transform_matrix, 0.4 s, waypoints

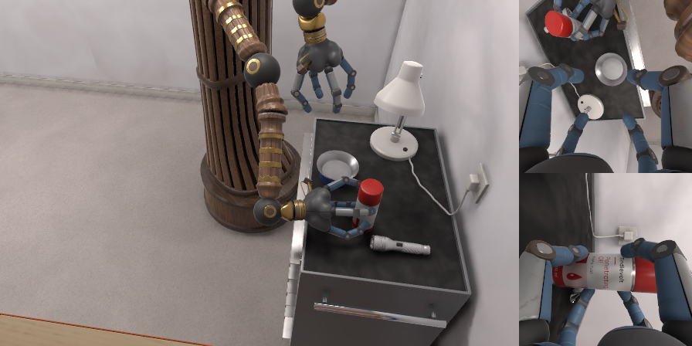R 938 -256 1046, 49 87 -9, 65 -30 70, 83, tips 0 -53 178, 51 -5 178, -5 50 178, -49 6 177. L 693 -205 1263, 33 7 -94, -31 -93 -18, 101, tips 0 61 179, 60 0 179, 0 -60 179, -61 0 179. Camera 1356 -938 2005, -54 40 -74, 59 80 0
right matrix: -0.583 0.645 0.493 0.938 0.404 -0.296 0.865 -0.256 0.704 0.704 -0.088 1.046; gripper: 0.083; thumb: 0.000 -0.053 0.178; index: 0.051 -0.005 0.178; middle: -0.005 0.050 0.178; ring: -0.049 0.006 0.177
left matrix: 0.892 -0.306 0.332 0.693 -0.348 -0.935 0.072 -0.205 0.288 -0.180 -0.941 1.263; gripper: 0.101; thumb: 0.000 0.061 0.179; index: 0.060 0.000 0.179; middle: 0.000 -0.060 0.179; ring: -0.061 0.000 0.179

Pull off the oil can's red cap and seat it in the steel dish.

right matrix: -0.645 0.578 0.500 0.927 0.403 -0.299 0.865 -0.263 0.650 0.759 -0.040 1.068; gripper: 0.066; thumb: 0.000 -0.036 0.173; index: 0.025 0.006 0.168; middle: 0.005 0.026 0.169; ring: -0.025 -0.007 0.168
left matrix: 0.892 -0.306 0.332 0.700 -0.348 -0.935 0.072 -0.218 0.288 -0.180 -0.941 1.259; gripper: 0.102; thumb: 0.000 0.060 0.179; index: 0.061 0.000 0.179; middle: 0.000 -0.061 0.179
